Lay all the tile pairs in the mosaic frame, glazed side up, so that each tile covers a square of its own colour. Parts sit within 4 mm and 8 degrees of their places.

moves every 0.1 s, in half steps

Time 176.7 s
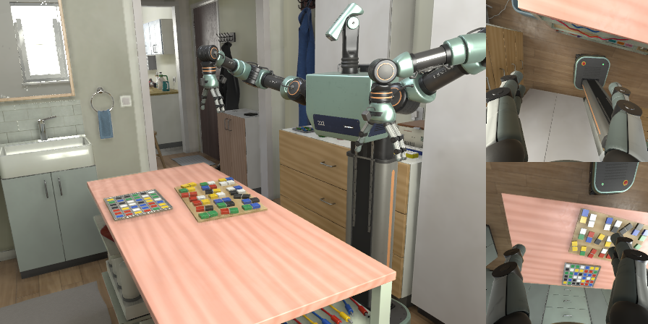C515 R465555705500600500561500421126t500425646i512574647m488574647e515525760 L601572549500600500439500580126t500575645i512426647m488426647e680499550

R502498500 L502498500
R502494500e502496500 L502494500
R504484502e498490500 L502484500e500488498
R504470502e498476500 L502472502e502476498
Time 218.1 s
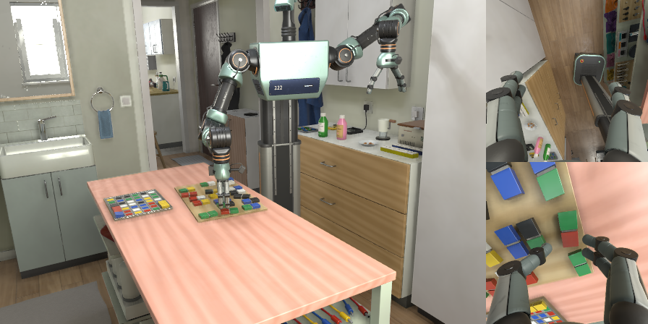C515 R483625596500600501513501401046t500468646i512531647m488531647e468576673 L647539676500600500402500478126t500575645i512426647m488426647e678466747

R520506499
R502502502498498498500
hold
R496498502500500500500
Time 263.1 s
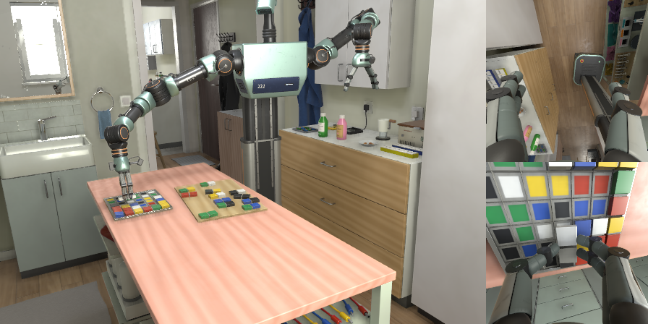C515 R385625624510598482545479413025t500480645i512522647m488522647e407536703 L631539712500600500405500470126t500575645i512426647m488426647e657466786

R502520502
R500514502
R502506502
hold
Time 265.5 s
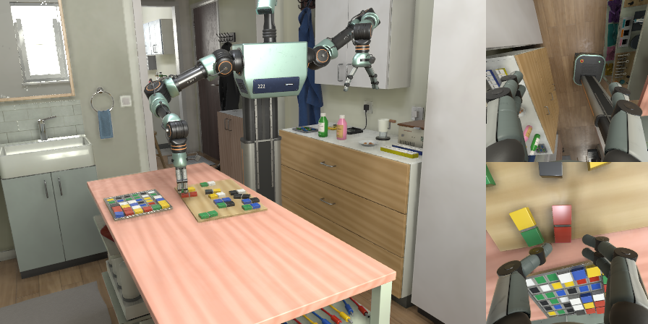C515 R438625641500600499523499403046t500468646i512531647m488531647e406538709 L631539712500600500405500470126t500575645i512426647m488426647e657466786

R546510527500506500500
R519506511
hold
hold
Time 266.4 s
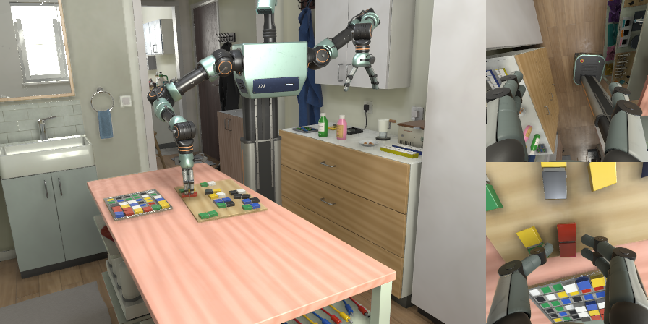C515 R443627643500600500520500402041t500471646i512528647m488529647e409545712 L631539712500600500405500470126t500575645i512426647m488426647e657466786

R502518502t500505500i500495500m500495500
R500514502t500505500i500495500m500495500
Rt500505500i500495500m500495500
Rt500505500i500495500m500495500
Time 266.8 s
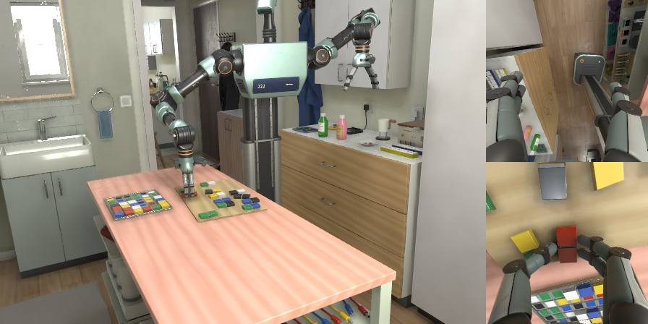C515 R443630644501600500520500402030t500477646i512523647m488523647e411549713 L631539712500600500405500470126t500575645i512426647m488426647e657466786

R502498502t500505500i500495500m500495500
Rt500501500i500499500m500499500
R500498502t500504498i500497499m500497499
Rt500508497i500494498m500495498
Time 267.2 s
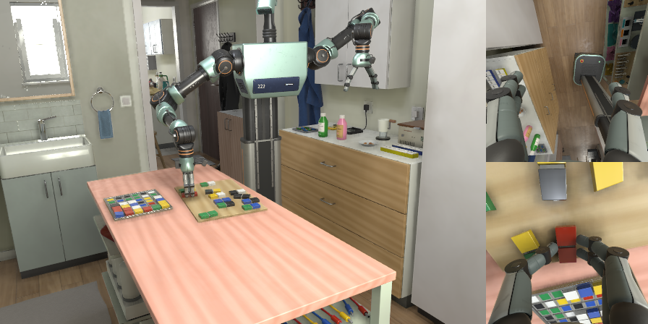C515 R443630644501600500520500402027t500478646i512521647m488522647e411549713 L631539712500600500405500470126t500575645i512426647m488426647e657466786

R498492502t500510497i500493498m500493498
R500486502t500509497i500493498
R498478500500504500500t500509497m500493498
R492474497500510500500i500492498
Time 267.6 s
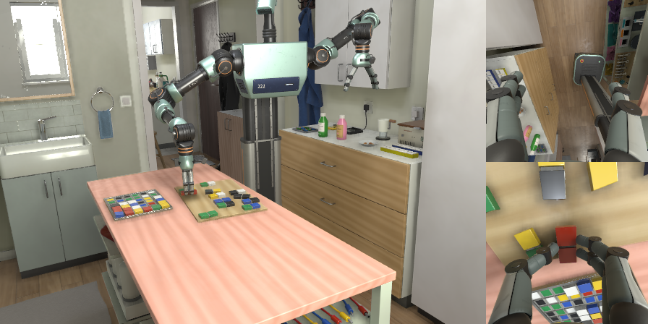C515 R443627643500600500518500402025t500479645i512521647m488521647e409546712 L631539712500600500405500470126t500575645i512426647m488426647e657466786

R477472487500526500500
R459476475500544500500
R440484462500564500500
R433492458500576500500
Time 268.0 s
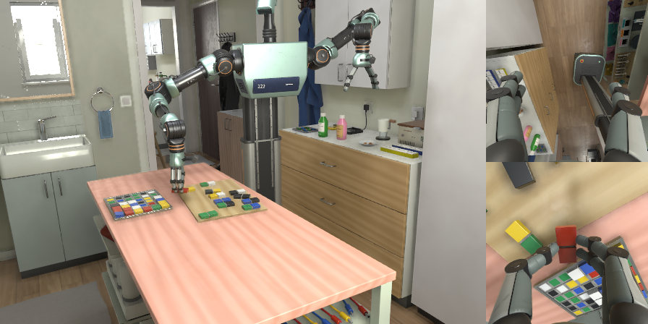C515 R433624637501600500482500402025t500479645i512521647m488521647e407538708 L631539712500600500405500470126t500575645i512426647m488426647e657466786

R425496453504582494500
R427498455509580489500
R431500458513574485500
R434500460517568485500
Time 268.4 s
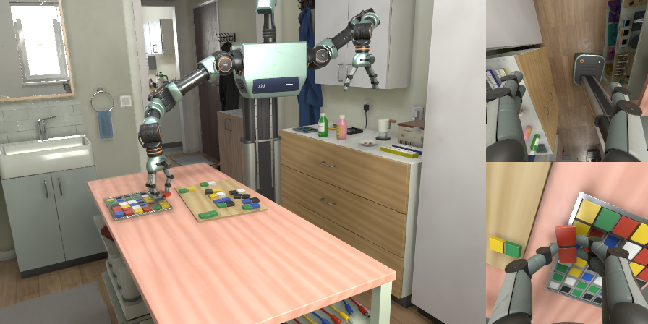C515 R418624627511599505433511427025t500479645i512521647m488521647e411544702 L631539712500600500405500470126t500575645i512426647m488426647e657466786

R444502466517560487500
R454502471512552493500
R467502482508536499500
R482500493504518500500
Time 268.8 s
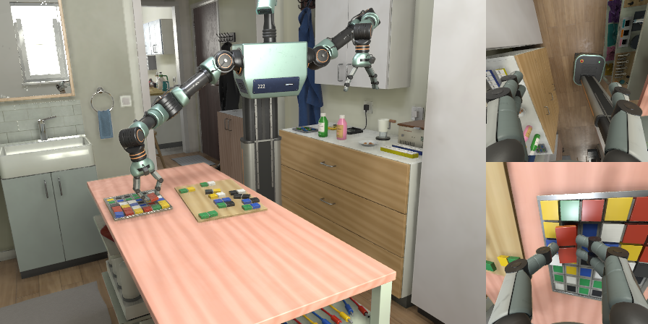C515 R410624622519598509414521454025t500479645i512521647m488521647e420550692 L631539712500600500405500470126t500575645i512426647m488426647e657466786

R494498500502506502500
R500498502
hold
hold
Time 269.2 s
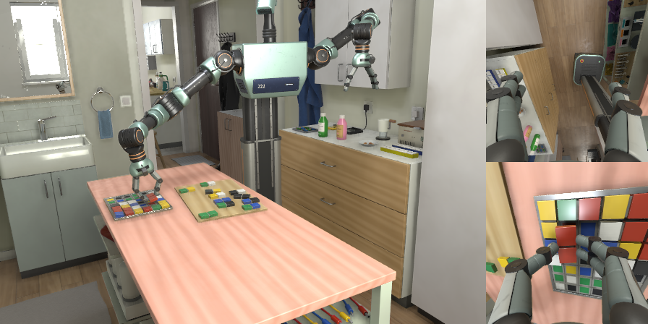C515 R410625622519598510413521455025t500479645i512521647m488521647e420550691 L631539712500600500405500470126t500575645i512426647m488426647e657466786

R500500502
R502508502
R502518502500502500500
R502518502
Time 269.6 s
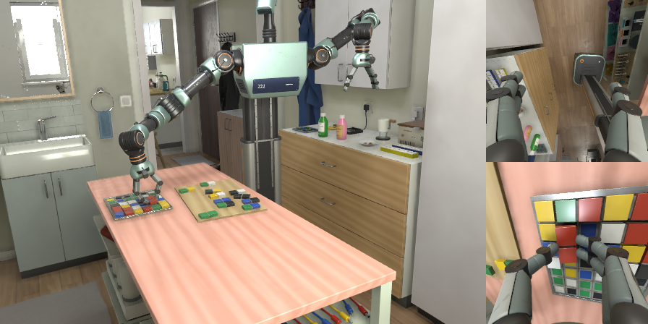C515 R410627621519598510413521456025t500479645i512521647m488521647e422551690 L631539712500600500405500470126t500575645i512426647m488426647e657466786

R500514502
R500506502
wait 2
R500498502t500507498i500494498m500495498
Rt500502499i500498499m500498499
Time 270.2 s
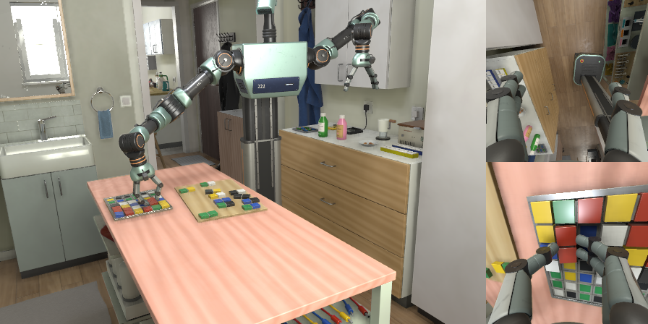C515 R410629621519598510413521456025t500479645i512521647m488521647e423552689 L631539712500600500405500470126t500575645i512426647m488426647e657466786

R500496502t500499500i500501500m500501500
R502490502t500498500i500502500m500502500
R502480504t500497500i500503500m500504500
R508474504498498500500t500496500i500504500m500505500
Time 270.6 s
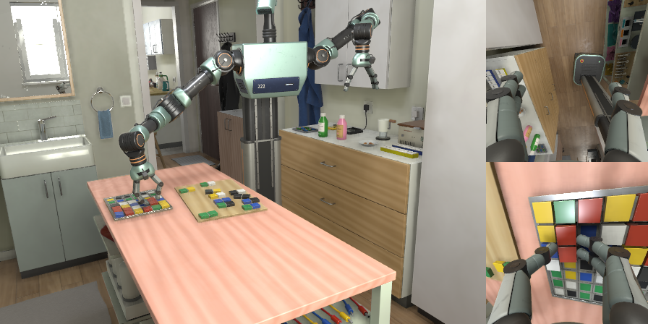C515 R410627621519598510413521456030t500476646i512523647m488523646e422551690 L631539712500600500405500470126t500575645i512426647m488426647e657466786

R530472506496490500500t500491500i500509500m500508500
R558474510496482502500t500493500
R591480514492474505500i500505500
R615488517489468509500
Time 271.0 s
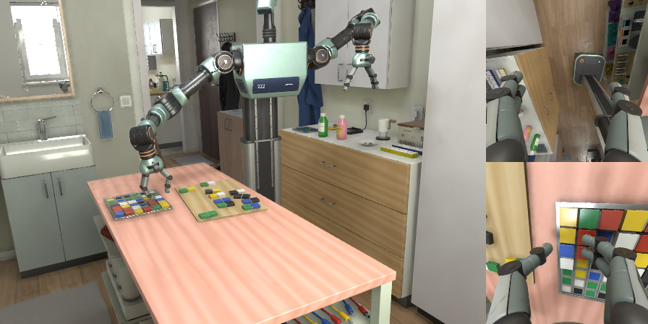C515 R421623623515599508418517445045t500469646i512531647m488531647e417550696 L631539712500600500405500470126t500575645i512426647m488426647e657466786

R631494520487462513500
R639498521487460515500
R639498519489458513500
R639498519491458511500
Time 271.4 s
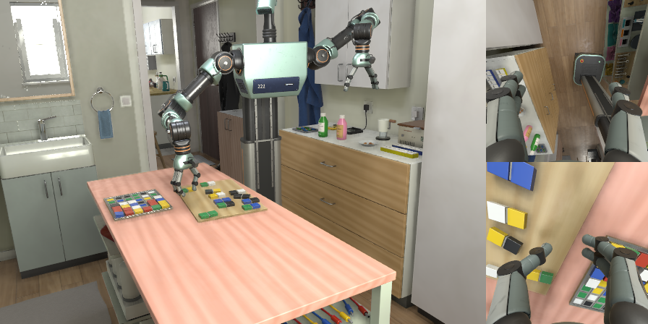C515 R448622627504600502436504423046t500468646i512531647m488531647e424561702 L631539712500600500405500470126t500575645i512426647m488426647e656465786

R637498517496460508500
R633500516498462502500
R635506517500460500500
R633512518500460500500
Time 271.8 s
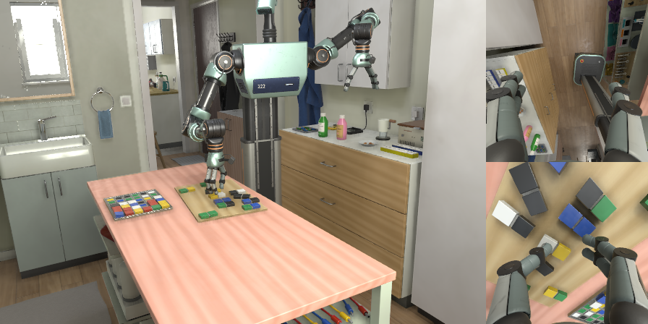C515 R477623630500600499461500408046t500468646i512531647m488531647e449578704 L631539712500600500405500470126t500575645i512426647m488426647e657465786

R611512517500466500500
R587512514500472500500
R552510509500484500500
R522506503500494500500
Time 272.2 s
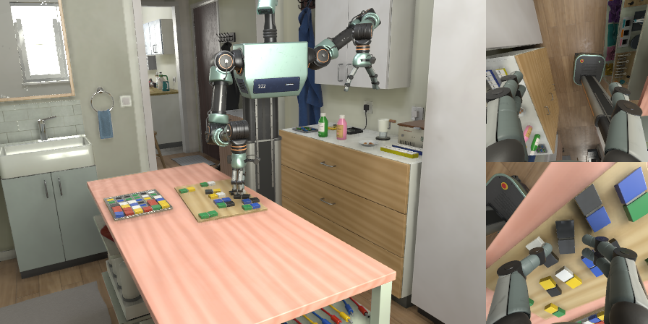C515 R496625633500600500480500402046t500468646i512531647m488531647e470585706 L632539712500600500405500470126t500575645i512426647m488426647e657466786

hold
hold
R498500502500500498500
hold
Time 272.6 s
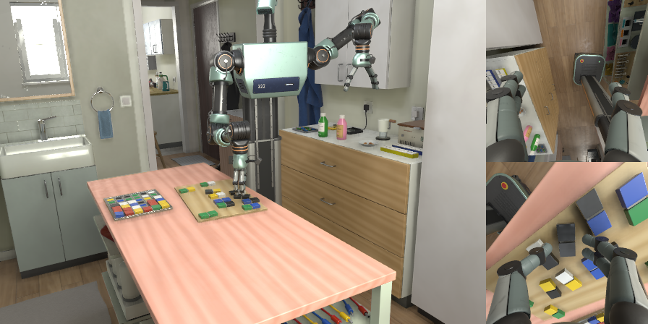C515 R497626633500600500480500402046t500468646i512531647m488531647e471585706 L631539712500600500405500470126t500575645i512426647m488426647e657466786

hold
hold
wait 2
R496500500
hold
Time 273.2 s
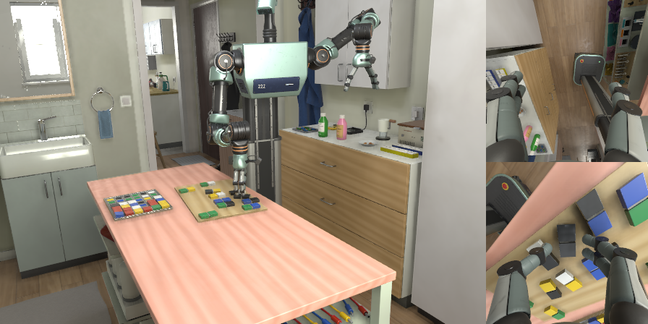C515 R496626633500600500480500402046t500468646i512531647m488531647e471585706 L631539712500600500405500470126t500575645i512426647m488426647e657466786

hold
R498498502
hold
R498504502t500505500i500494500m500495500
R500514502500498500500
R500520504t500505500i500494500m500495500
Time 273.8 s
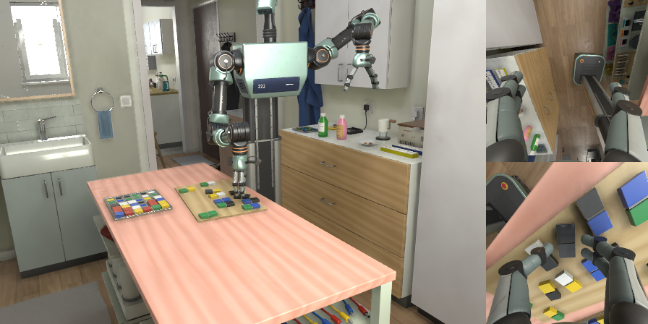C515 R496627632500600500481500402040t500471646i512527647m488528647e471585707 L631539712500600500405500470126t500575645i512426647m488426647e657466786

R500516502t500505500i500494500m500495500
R498510502t500505500i500494500m500495500
Rt500505500i500494500m500495500
R498500502t500505500i500494500m500495500
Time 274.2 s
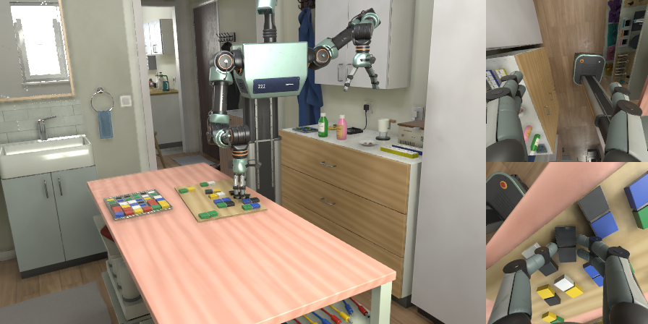C515 R496630633500600500481500402028t500477646i512521647m488523647e471585707 L631539712500600500405500470126t500575645i512426647m488426647e657466786

Rt500501500i500499500m500495500
Rt500502499i500498499m500499500
Rt500505498i500495498m500498499
R500496500t500509497i500493497m500496498
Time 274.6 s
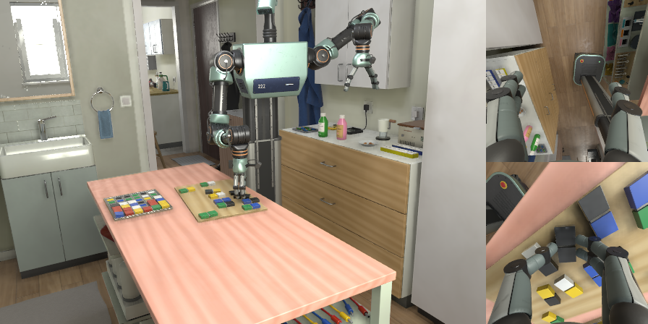C515 R496630633500600500481500402027t500477646i512520647m488521647e471585707 L631539712500600500405500470126t500575645i512426647m488426647e657466786

R500490502t500511497i500492498m500494498
R496482502500502500500t500510497
R490474501500504500500
R470472496500516500500
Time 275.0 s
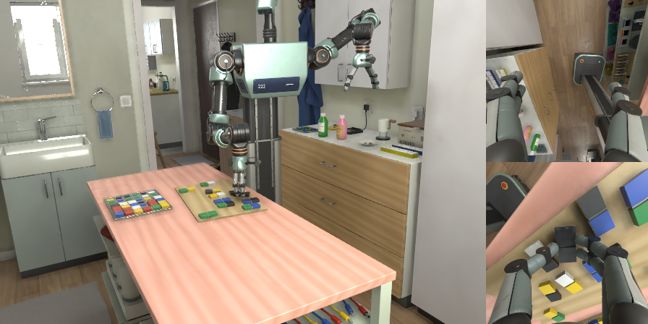C515 R496627633500600500480500402025t500478645i512520647m488521646e470585707 L631539712500600500405500470126t500575645i512426647m488426647e657466786

R436474492500536500500
R402480490500556500500
R378490488500570500500
R362496489500578500500
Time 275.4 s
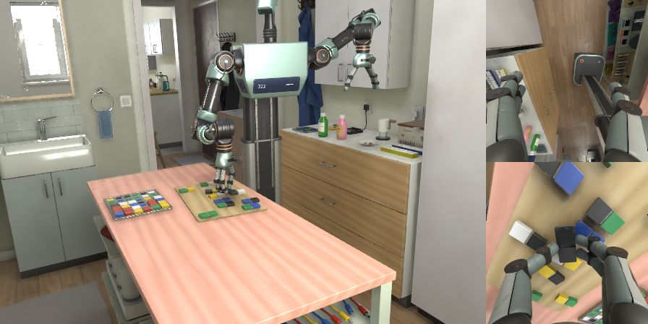C515 R478623630500600500446500416025t500478645i512520647m488521646e450579704 L631539712500600500405500470126t500575645i512426647m488426647e657466786

R358498489500580500500
R360498491498580500500
R364498493498582500500
R362496495498582498500
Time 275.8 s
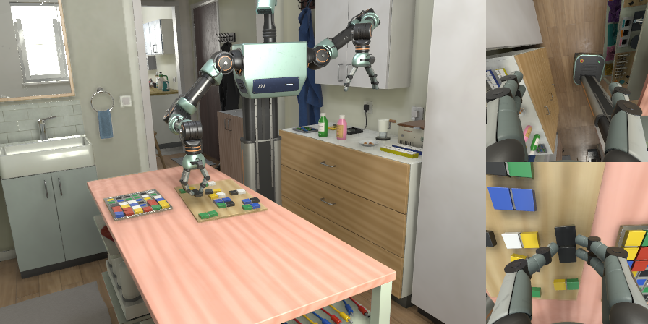C515 R449624628500600500409500459025t500478645i512520647m488521646e424562704 L631539712500600500405500470126t500575645i512426647m488426647e657466786

R362496495494582496500
R362498497492580494500
R360498501491582491500
R364498503489580487500
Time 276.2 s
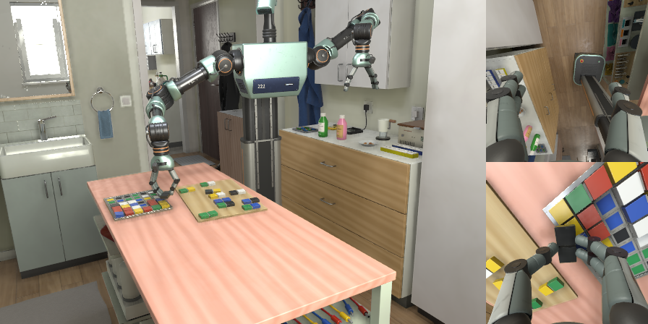C515 R419624627504600495402505518025t500478645i512520647m488521646e408539705 L631539712500600500405500470126t500575645i512426647m488426647e657466786

R364496503489580485500
R366496503489578485500
R366498503493578486500
R373500506495572486500
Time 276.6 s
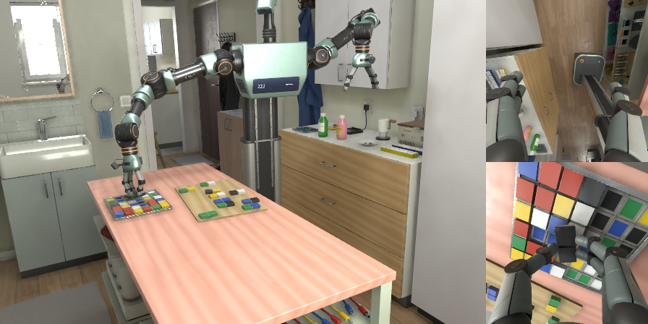C515 R390623627508598484428517568025t500478645i512520647m488521646e404529704 L631539712500600500405500470126t500575645i512426647m488426647e657466786

R397504508499560488500
R431504508501540492500
R468504506502522494500
R492500503
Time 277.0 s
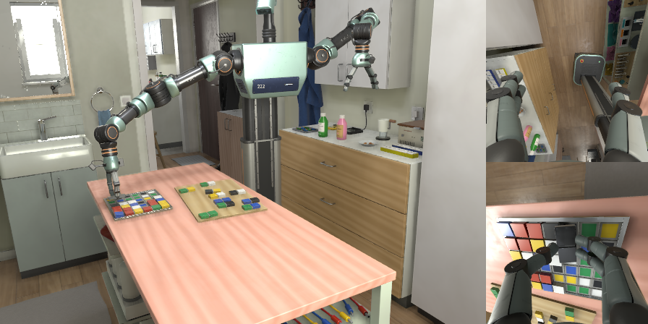C515 R374625628510598481455521587025t500478645i512520647m488521646e408537701 L631539712500600500405500470126t500575645i512426647m488426647e657466786

hold
R502498502500500502500
hold
hold
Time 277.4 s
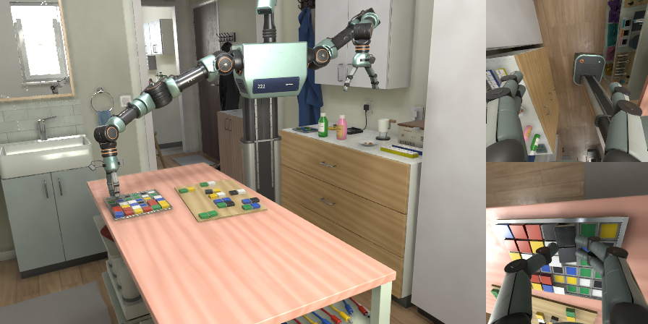C515 R374625628510598482455521587025t500478645i512520647m488521646e409538701 L631539712500600500405500470126t500575645i512426647m488426647e657466786

R502508502
R504518504
R506520504
R502512502
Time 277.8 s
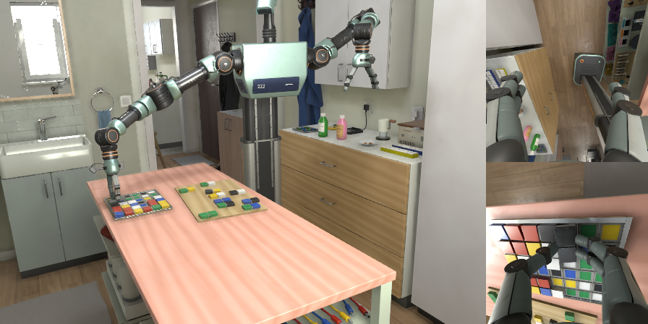C515 R375628628510598482455521587025t500478645i512520647m488521646e410540700 L631539712500600500405500470126t500575645i512426647m488426647e657466786

R502506502
hold
hold
hold
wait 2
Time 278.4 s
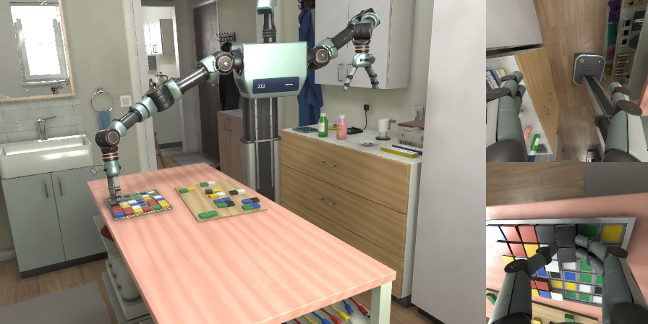C515 R375629628510598482455521587025t500478645i512520647m488521646e411541699 L631539712500600500405500470126t500575645i512426647m488426647e657466786

R504496502
hold
hold
hold
Rt500504499i500496499m500497499
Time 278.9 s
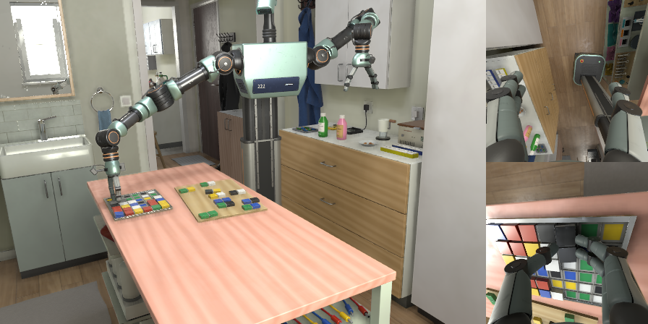C515 R375629628510598482455521587025t500478645i512520647m488521646e411541700 L631539712500600500405500470126t500575645i512426647m488426647e657466786

Rt500499500i500499500m500499500
R502494504t500498500i500502500m500502500
R502490504t500498500i500503500m500503500
R500480502t500497500i500504500m500505500
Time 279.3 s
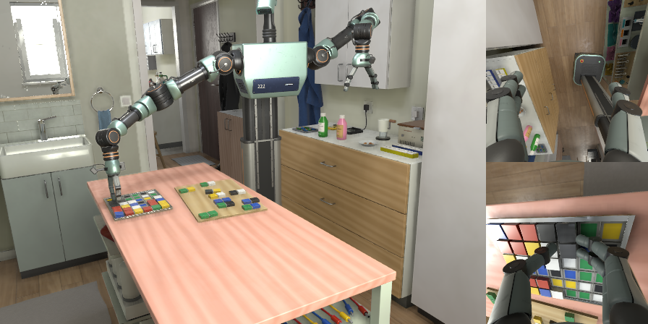C515 R375628628510598482455521587030t500476646i512522647m488523646e410540700 L631539712500600500405500470126t500575645i512426647m488426647e657466786

R506474500t500493500i500509500m500508500
R528472500500496502500t500490500i500512500m500510500
R554474497504492504500
R588480498510490507500
